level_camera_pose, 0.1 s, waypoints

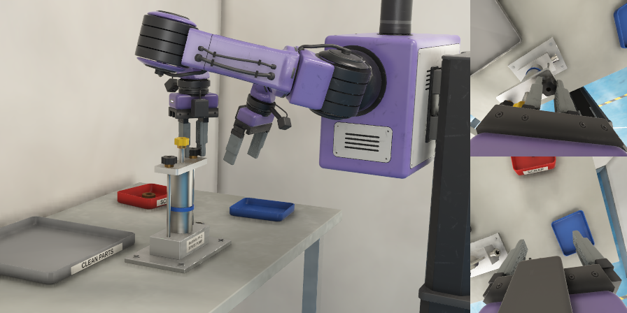R 27 366 1874, -29 94 20, 56 0 83, 94. L -82 314 1645, 0 100 0, 91 0 42, 26. Base. Camera 1348, 1 19 98, 100 -3 0
R507591719471594520556500583094 L480578661500600500591500542026 B500500500

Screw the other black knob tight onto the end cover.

R507591718471594520556500583094 L480578661500600500600500503000
